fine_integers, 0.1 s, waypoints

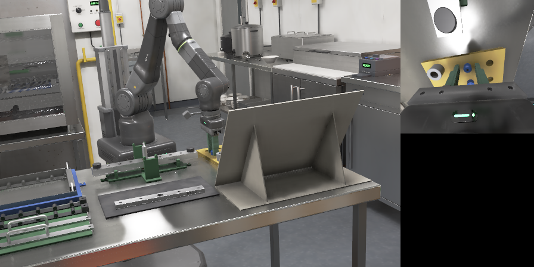R 482 120 30, 0 0 -100, -98 19 0, 36. Base. Camera 1858 -686 524, -85 47 -26, 50 86 -8
48243,12046,2953,-20024,24202,44,3584,0,0,0

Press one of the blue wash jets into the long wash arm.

48268,12033,3009,-19944,24265,37,0,-1,-76,0
